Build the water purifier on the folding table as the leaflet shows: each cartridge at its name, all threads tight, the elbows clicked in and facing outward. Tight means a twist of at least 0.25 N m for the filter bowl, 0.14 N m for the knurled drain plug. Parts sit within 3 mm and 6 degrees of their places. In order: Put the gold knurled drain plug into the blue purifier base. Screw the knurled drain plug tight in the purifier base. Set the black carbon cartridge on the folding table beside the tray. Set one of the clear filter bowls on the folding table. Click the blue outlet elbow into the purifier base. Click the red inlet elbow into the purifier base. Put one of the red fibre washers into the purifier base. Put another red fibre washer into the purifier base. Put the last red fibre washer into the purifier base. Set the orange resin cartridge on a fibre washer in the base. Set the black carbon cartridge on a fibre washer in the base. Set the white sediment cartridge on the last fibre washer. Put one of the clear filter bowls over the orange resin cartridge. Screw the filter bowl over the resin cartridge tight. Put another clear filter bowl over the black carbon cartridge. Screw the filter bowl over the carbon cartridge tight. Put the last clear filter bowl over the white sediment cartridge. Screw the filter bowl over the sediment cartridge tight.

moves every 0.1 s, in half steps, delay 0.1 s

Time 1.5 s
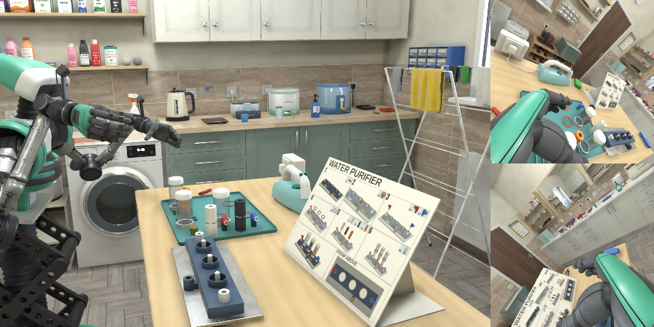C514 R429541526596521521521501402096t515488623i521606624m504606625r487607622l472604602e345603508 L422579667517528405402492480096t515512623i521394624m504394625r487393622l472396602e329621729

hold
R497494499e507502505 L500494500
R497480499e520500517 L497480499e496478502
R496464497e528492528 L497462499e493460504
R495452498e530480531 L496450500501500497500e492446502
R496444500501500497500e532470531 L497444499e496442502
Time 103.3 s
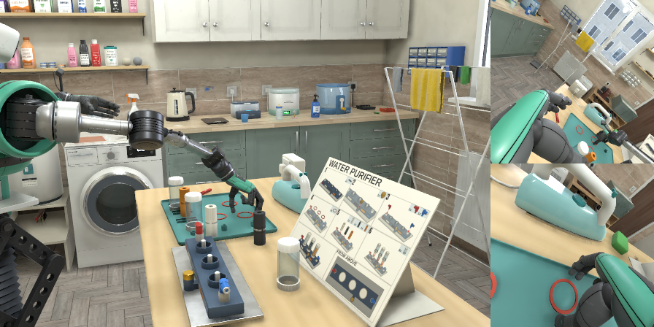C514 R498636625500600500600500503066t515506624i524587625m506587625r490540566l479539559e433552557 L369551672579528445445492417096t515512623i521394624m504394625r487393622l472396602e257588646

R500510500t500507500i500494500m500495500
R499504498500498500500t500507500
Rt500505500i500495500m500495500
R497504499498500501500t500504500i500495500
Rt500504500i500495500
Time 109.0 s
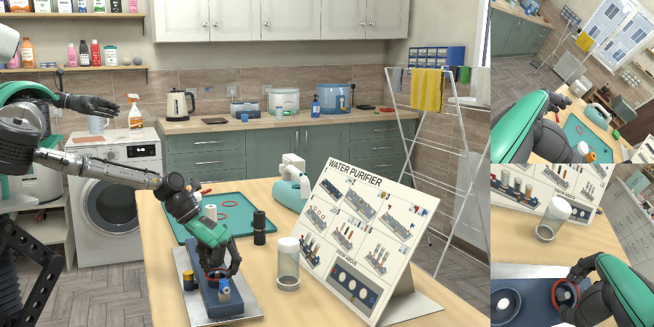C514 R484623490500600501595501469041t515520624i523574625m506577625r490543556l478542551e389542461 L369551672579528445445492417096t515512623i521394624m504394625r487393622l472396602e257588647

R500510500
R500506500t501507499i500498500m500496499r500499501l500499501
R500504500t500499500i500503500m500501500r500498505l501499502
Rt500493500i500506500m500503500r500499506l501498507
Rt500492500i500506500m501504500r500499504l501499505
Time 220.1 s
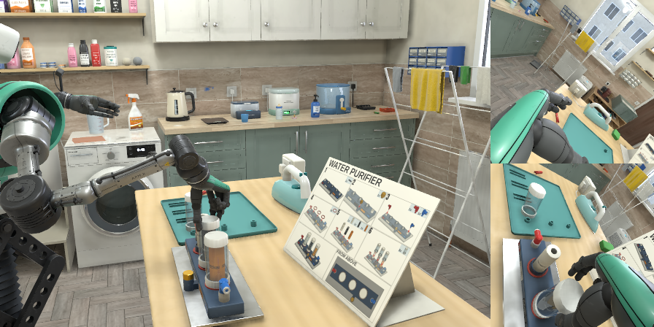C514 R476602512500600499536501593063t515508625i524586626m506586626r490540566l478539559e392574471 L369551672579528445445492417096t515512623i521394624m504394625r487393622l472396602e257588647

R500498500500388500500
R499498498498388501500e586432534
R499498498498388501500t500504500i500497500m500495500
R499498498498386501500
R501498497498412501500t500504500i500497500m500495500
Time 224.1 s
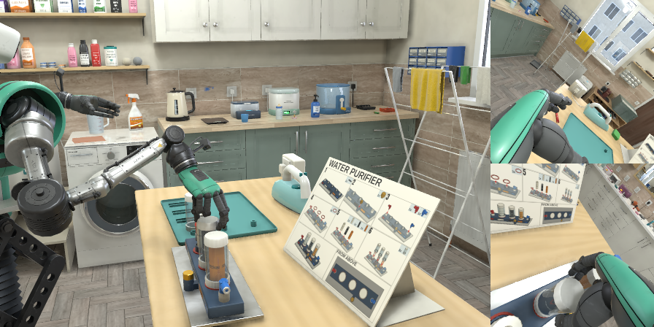C514 R477603512499600500583501445064t515507624i524586626m506586626r490539563l479539557e393578475 L369551672579528445445492417096t515512623i521394624m504394625r487393622l472396602e257588647

R498500501501386497500r500500502
R500500500501386497500r500501501
R500498500501388497500r500501501
R499498498501388497500e518498504
R499498498502388499500e542504516
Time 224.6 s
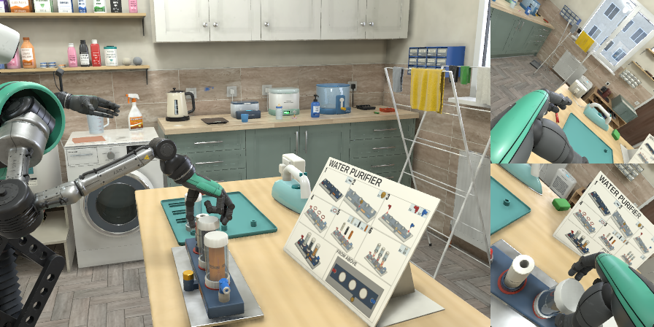C514 R477603512499600499591501542063t515507624i524586626m506586626r490540566l479539559e382575469 L369551672579528445445492417096t515512623i521394624m504394625r487393622l472396602e257588647

R500498500502386499500
R500498500500386500500
R500500500500386500500
R500498500500386500500e588444521
R497498499500386500500
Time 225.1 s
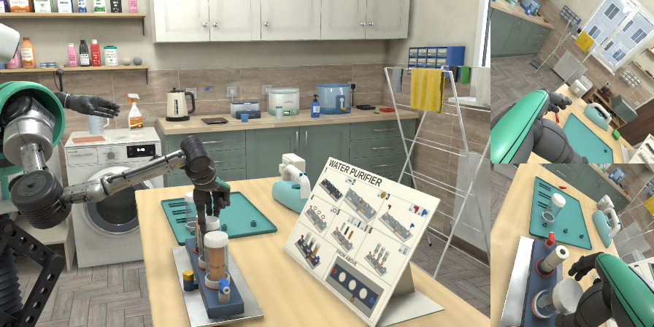C514 R476603512501600499512501599063t515507624i524586626m506586626r490540566l479539559e398571473 L369551672579528445445492417096t515512623i521394624m504394625r487393622l472396602e257588647

R497498499498386501500t500501500m500499500
R499498498498388501500t500505500i500496500m500495500e579432542
R501498497498390501500
R499498498498422501500t500505500i500496500m500495500
Rt500499500i500495500m500494500
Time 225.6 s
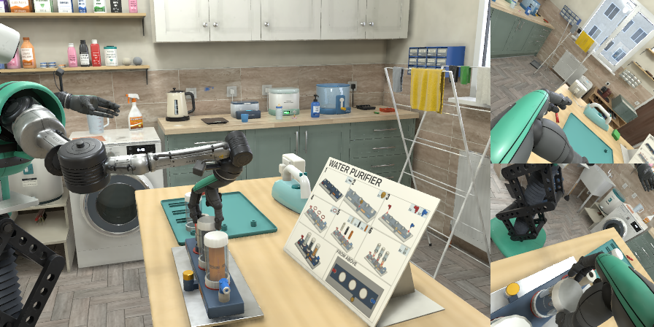C514 R476603512501600500422500563057t515510624i524583626m506582626r490540566l479539559e418555482 L369551672579528445445492417096t515512623i521394624m504394625r487393622l472396602e257588647

R499500498500502500500t500499500m500494500
R499500498500522500500i500495500m500494500
R500500500500550500500i500495500m500499500
R501500502500582500500i500495500e453542466
R501500502501602502500t500503500i500499500m500497499
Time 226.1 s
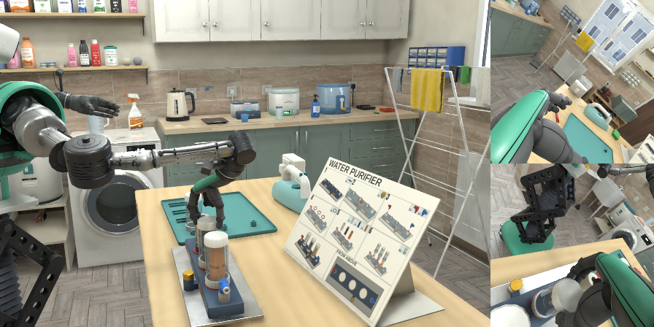C514 R476602512501600500420500560052t515510624i524577626m506576626r490540566l479539559e418556482 L369551672579528445445492417096t515512623i521394624m504394625r487393622l472396602e257588647

R500500500501606502500t500508499i500497499m500495498r500500499l500500499
R501500502503606501500t501513499i499495499m500493498r500500497l501500497e418554464
R501500502502608499500t501514499i499494499m500492498
R501500502502608499500t502514499i499493499m500491498r500500497l501501497
R501500502502608499500r500500497
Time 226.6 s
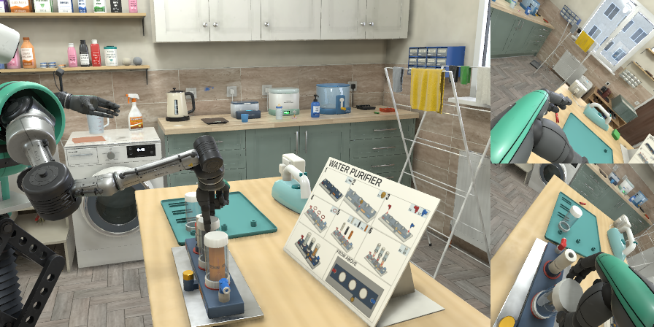C514 R477603512500600499508501600049t514512624i524575625m507575625r490540563l479539557e399569472 L369551672579528445445492417096t515512623i521394624m504394625r487393622l472396602e257588647

R498500501501606502500t502514499r500500497l500500498
R498500501501606502500r500500497l500500498e441528495
R498500501500606500500e456536507
R498500501500608500500t504514499r500501497l500501498
R498500501500608500500
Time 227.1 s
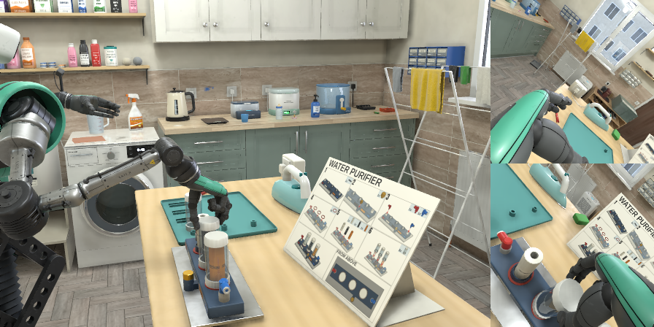C514 R477603512500600499586501551048t513512624i524575625m507576626r491540559l479540554e383578470 L369551672579528445445492417096t515512623i521394624m504394625r487393622l472396602e257588647

R498500501500606500500
R498500501500606500500t503513499i499492499m499490498r499501499l500501499
R498500501501608502500e561496522
R497500499499608503500
R497500499497606504500t503511499i499492499m500491498r500501499
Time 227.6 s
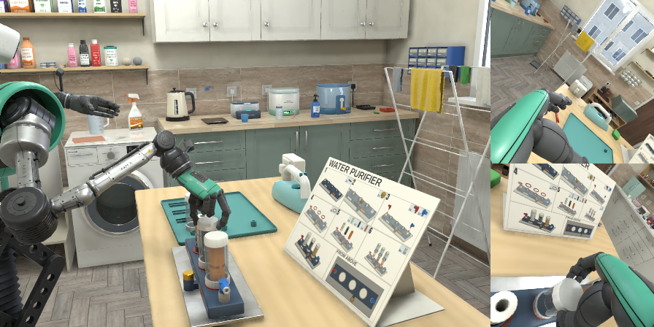C514 R477603512500600501591500458048t514513624i524576626m506576626r490541557l478541552e389581475 L369551672579528445445492417096t515512623i521394624m504394625r487393622l472396602e257588647

R497498499496582502500t501505499i499497499m500496499e568488530
R498498501496546502500t499500500i500501500m500501500r500499500
R496498502499518503500t499499500r500499501e520486503
Rt500499500i500502500m500502500
Rt500498500i500502500m500502500
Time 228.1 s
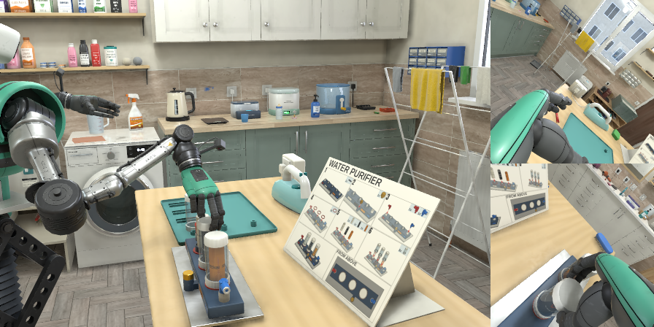C514 R477603511500600500552500414051t514511624i524577626m506578626r490541557l478541551e402579480 L369551672579528445445492417096t515512623i521394624m504394625r487393622l472396602e257588647

R500500500498500501500t500496500i500503500m500503500
Rt500495500i500509500m500508500r500500502l501498502
Rt501498500i499507500m500506499r500499506l500498505
R500498500500498500500l500499505
R498500501500468500500r500500503l500500503
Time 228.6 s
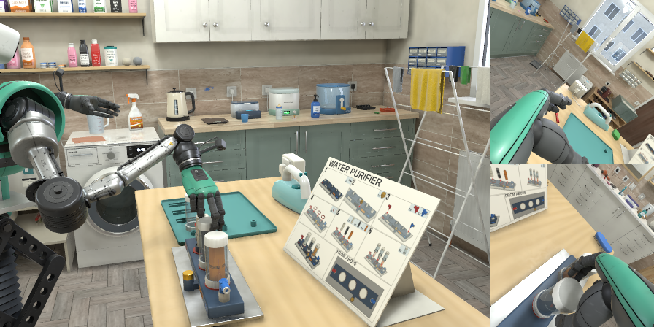C514 R477603511500600500551500414064t514507624i524586626m506585626r490540560l479540554e402578480 L369551672579528445445492417096t515512623i521394624m504394625r487393622l472396602e257588647

R499502503500424500500i500499500r500500502l500500502
R498500501500396500500r500500502e420502456
R496498502499388498500r500500502l500500502
R496498502499386498500r500500502
R499500503501386497500l501500501e444488475
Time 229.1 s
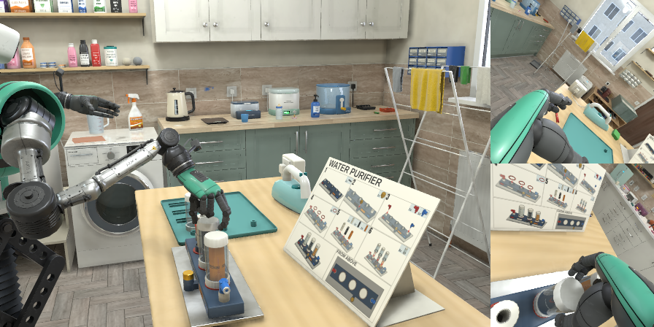C514 R477603512499600499593501463064t515507624i524586626m506586625r490540565l478539558e389579473 L369551672579528445445492417096t515512623i521394624m504394625r487393622l472396602e257588647

R501500502501386497500
R500500500501388497500
R499498498502388499500e518500504
R499498498502388499500e545506517
R500498500502386499500
